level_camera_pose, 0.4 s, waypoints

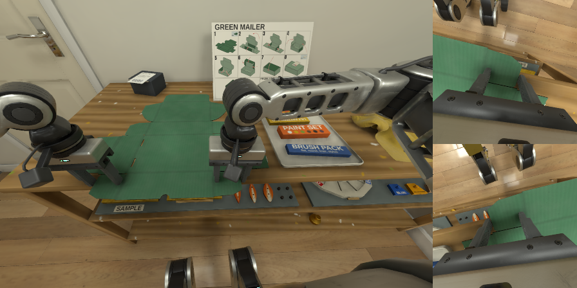R 36 329 199, -4 100 -5, -100 -4 -3, 59. L -287 328 189, 4 100 -5, -100 4 -3, 59. Base. Head -8 46. Camera 1143, 0 72 69, 100 0 0
R509582300496600495400496497059 L428582297504600495400504497059 B500500500 E500500

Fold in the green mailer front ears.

R504582301496600495400496497060 L428582299504600495400504497060
